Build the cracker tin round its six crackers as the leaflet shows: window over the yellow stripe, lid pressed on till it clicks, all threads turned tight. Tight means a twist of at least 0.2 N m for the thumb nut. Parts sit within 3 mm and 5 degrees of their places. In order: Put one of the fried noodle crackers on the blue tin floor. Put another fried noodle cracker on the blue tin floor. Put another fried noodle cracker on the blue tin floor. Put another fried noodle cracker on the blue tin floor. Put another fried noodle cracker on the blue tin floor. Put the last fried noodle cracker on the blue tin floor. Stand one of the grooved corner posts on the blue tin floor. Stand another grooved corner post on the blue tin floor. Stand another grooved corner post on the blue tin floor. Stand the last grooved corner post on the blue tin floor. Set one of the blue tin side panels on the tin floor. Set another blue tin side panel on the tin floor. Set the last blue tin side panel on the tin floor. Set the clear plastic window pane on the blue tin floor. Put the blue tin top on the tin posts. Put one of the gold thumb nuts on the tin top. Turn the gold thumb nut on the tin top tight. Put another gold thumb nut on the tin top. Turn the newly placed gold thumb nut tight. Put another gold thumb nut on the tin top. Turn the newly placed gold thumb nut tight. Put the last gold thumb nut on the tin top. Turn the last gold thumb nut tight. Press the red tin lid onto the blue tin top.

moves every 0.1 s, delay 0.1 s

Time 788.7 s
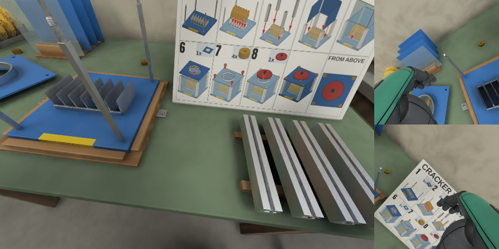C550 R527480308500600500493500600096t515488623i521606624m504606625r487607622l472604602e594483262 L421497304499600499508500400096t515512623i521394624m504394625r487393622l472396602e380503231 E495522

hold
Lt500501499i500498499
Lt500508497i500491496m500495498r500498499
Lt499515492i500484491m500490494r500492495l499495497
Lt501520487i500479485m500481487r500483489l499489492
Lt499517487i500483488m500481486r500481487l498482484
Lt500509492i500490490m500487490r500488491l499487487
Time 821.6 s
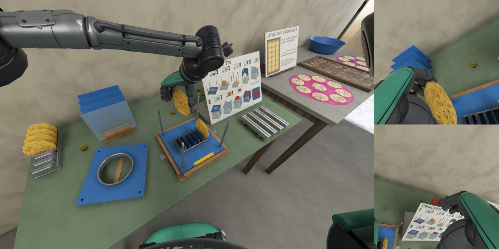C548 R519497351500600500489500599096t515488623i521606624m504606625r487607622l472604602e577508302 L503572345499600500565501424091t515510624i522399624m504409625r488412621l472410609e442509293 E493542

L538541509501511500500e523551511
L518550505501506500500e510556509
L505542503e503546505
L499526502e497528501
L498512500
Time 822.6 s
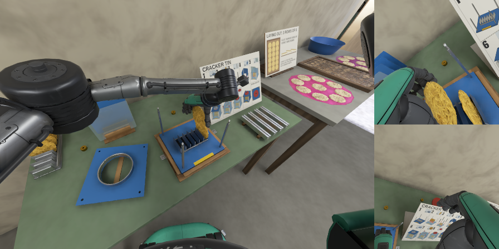C548 R519497351500600500489500599096t515488623i521606624m504606625r487607622l472604602e577508302 L514595347499600501556501417091t515510624i522399624m504409625r488412621l472410609e448533296 E493542

L500539500e503540497
L500541500500500501500e503540494
L499536500e503535493
L500529499e503528493
L499521500e502518495
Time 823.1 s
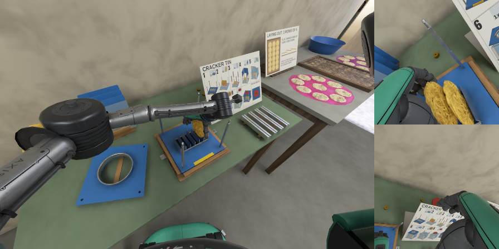C548 R519497351500600500489500599096t515488623i521606624m504606625r487607622l472604602e577508302 L514610347498600501556501417091t516510624i521400624m504409625r488412621l472410609e450550294 E493542

L500518499t500489503
L499511500
hold
hold
hold
Lt500492502i499511502
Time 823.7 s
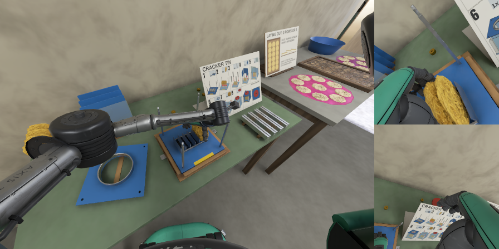C548 R519497351500600500489500599096t515488623i521606624m504606625r487607622l472604602e577508302 L514615347499600501556502417092t515511623i521400624m504409625r488412621l472410609e451553293 E493542

Lt500497501i500504501
Lt500501500i500499500m500499500r500499500
Lt500501500i500498500m500498500r500498500l500499499
Lt500501500i500498500m500497500r500497500l500498499
Lt500502499i500498500m500497500r500497500l500496499
Lt500506497i500498500m500493500r500493500l500493497
Lt500511494i500491496m500483497r500483499l499485493
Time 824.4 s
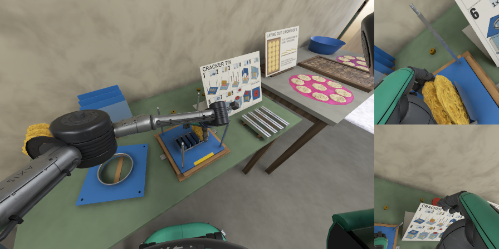C548 R519497351500600500489500599096t515488623i521606624m504606625r487607622l472604602e577508302 L514615347499600501556502417096t515513623i521396624m504406626r488408621l473409609e451553293 E493542

Lt500508495m500483496r500480497l500485492
Lt500503498i500494497m500488497
Lt500498501i500499500l500493495
Lt500497502
L500498500
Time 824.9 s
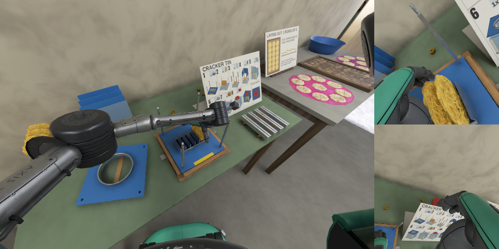C548 R519497351500600500489500599096t515488623i521606624m504606625r487607622l472604602e577508302 L514615347499600501556502417096t515520619i521388621m504388622r488387619l472391599e451553293 E493542

L500490500
L500479501t500499500
L500462501
L500446501
L500435500e496466507
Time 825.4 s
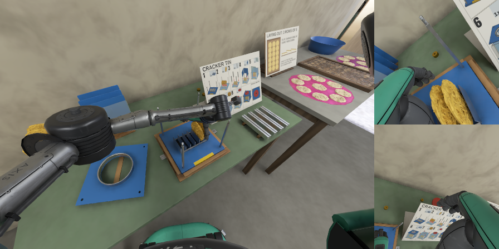C548 R519497351500600500489500599096t515488623i521606624m504606625r487607622l472604602e577508302 L514601348499600501556502417096t515518620i521388621m504388622r488387619l472390598e449548294 E493542

L499431499500499500500e494449507
L489432497500497500500e488446505
L475441495499493500500e480448501
L455464494499488500500e467458497
L439489492500483500500e456468493
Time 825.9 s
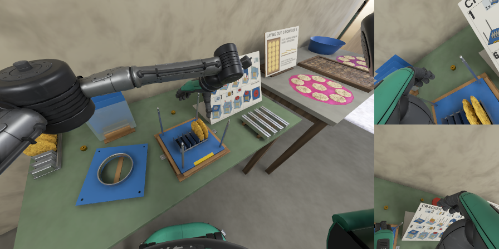C548 R519497351500600500489500599096t515488623i521606624m504606625r487607622l472604602e576508302 L508573347499600501561502421096t515518620i521388621m504387622r488387619l472390598e441524296 E493542

L430507491500481500500e451480490
L429513491499480500500e454478486
L429514491499480500500e455482483
L430514490499480500500e457490482
L430516490499481500500e457501481
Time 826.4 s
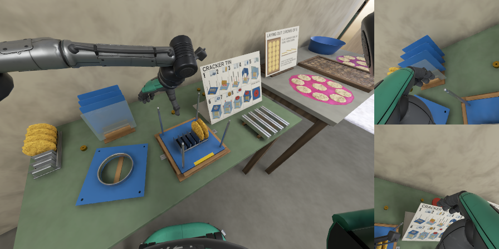C548 R519497351500600500489500599096t515488623i521606624m504606625r487607622l472604602e577508302 L474577343499600501583502445096t515518620i521388621m504387622r488387619l472390598e417515289 E493542

L429516490499481500500
L428516490500480500500
L429515490500480501500
L430514491500481501500e466508474
L431514491499481501500e470507474
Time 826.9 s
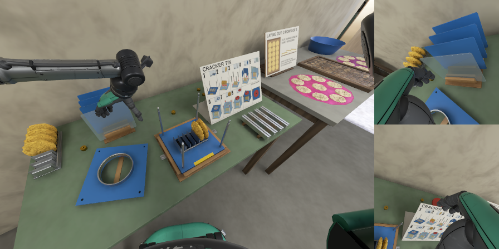C548 R519497351500600500489500599096t515488623i521606624m504606625r487607622l472604602e577508302 L438584338499600501597501475096t515518620i521388621m504387622r488387619l472390598e397519277 E493542

L431515490499481500500e473506473
L431514490500481500500
L430513490501481500500
L431516489500481501500
L431514491500481501500e486509481
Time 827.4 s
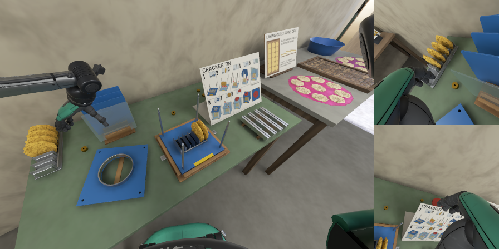C547 R519498352500600500489500599096t515488623i521606624m504606625r487607622l472604602e577509302 L403592334499600501600500508096t515518620i521388621m504387622r488387619l472390598e385525264 E493542

L431514491500481500500e489507484
L431513491500481500500e492506488
L431513490500481500500e495505492
L433513490500481501500e497511495
L437512491501482501500e500511501
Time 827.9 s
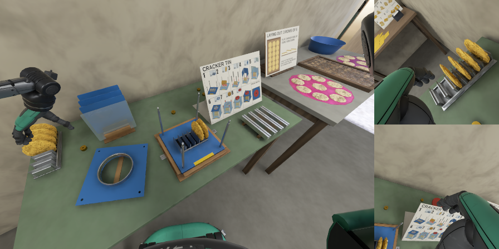C548 R519497351500600500489500599096t515488623i521606624m504606625r487607622l472604602e577508302 L368599329500600500592500540096t515518620i521388621m504387622r488387619l472390598e381527258 E493542

L450510493501486501500
L466506496501491501500
L483505498500496501500
hold
hold
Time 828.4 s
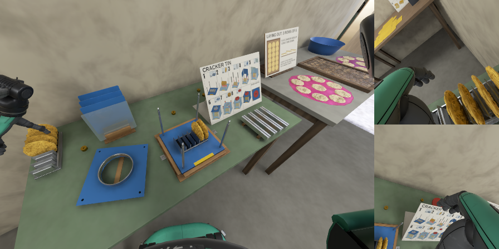C548 R519497351500600500489500599096t515488623i521606624m504606625r487607622l472604602e577508302 L349603327499600500583501556096t515518620i521388621m504387622r488387619l472390598e382531260 E493542

L501499500500500500500
hold
L502492500
L505479501500501500500
L517470502500505500500
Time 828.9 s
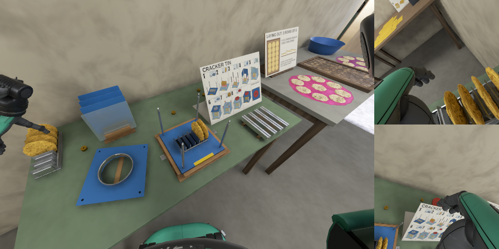C548 R519497351500600500489500599096t515488623i521606624m504606625r487607622l472604602e577508302 L350601327499600500583501556096t515518620i521388621m504387622r488387619l472390598e381530259 E493542

L536470505500510500500
L553477507500514500500
L562484509500517500500e500490499
L566490509500518500500e504490507
L568492509499519500500
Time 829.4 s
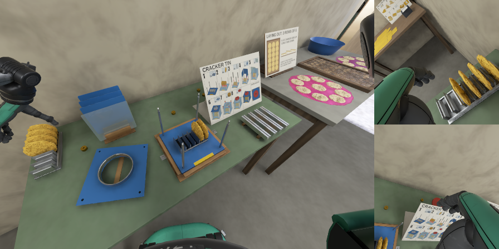C548 R519497351500600500489500599096t515488623i521606624m504606625r487607622l472604602e577508302 L372589330498600501593501537096t515518620i521388621m504387622r488387619l472390598e380524257 E493542

L569491510499519500500
L568493509499518499500
L568493509500518499500e515492522
L568492509500519499500
L568492509500519500500
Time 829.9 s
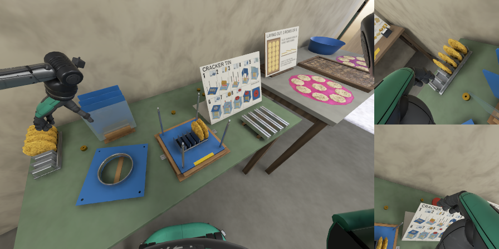C548 R519497351500600500489500599096t515488623i521606624m504606625r487607622l472604602e577508302 L406585334498600501600502506096t515518620i521388621m504387622r488387619l472390598e387521266 E493542

L567492509499518500500
L567492509500518500500e526493527
L567492510500519499500e531492528
L568492509500519499500e533494527
L568491509500518499500e536494526
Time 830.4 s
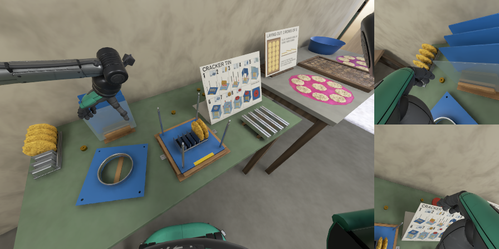C548 R519497351500600500489500599096t515488623i521606624m504606625r487607622l472604602e577508302 L443581339498600501596502471096t515518620i521388621m504387622r488387619l472390598e401518280 E493542

L567492509500518499500e538495524
L566491509500519500500e540496522
L567492509500519500500e541495519
L567493508500519499500e545497518
L567492509500518499500e545496514
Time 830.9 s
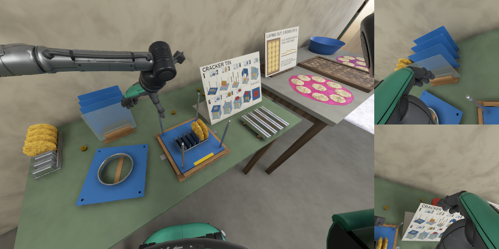C548 R519496351500600500489500599096t515488623i521606624m504606625r487607622l472604602e577508302 L477577343499600500581501442096t515518620i521388621m504387622r488387619l472390598e422516291 E493542

L567491509501518499500
L566495509501518499500
L565504509501518499500
L554520508500515500500
L535539505501510500500e525536505
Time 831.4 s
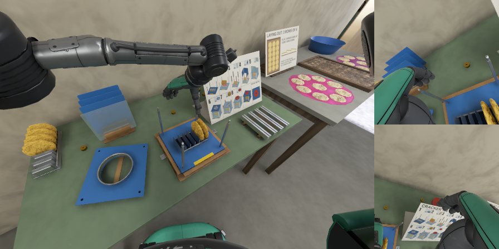C548 R519496351500600500489500599096t515488623i521606624m504606625r487607622l472604602e576508302 L509578347499600500560501420096t515518620i521388621m504387622r488387619l472390598e445518295 E493542

L516547503501505499500e509546504
L504540501501502499500e501542502
L499525501e499526500
L499511500
L499503500
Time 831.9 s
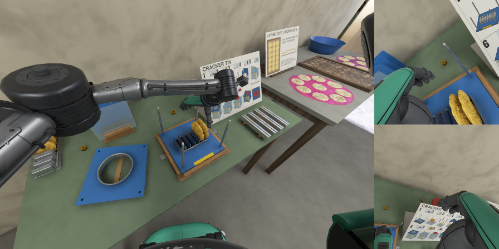C548 R519497351500600500489500599096t515488623i521606624m504606625r487607622l472604602e577508302 L514594348499600501556501417096t515518620i521388621m504387622r488387619l472390598e449534296 E493542

hold
hold
hold
hold
hold
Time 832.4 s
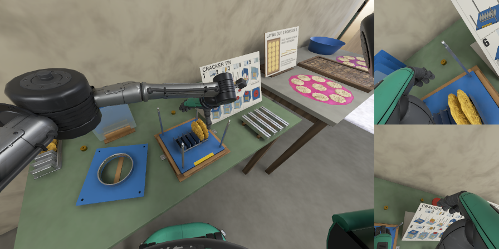C548 R519497351500600500489500599096t515488623i521606624m504606625r487607622l472604602e577508302 L514594348499600501556501417096t515518620i521388621m504387622r488387619l472390598e448534296 E493542

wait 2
L499510500e500511500
L499521500e499522498
L499530500e499532496
L500530500500501500500e501530495
L500533499e502531494
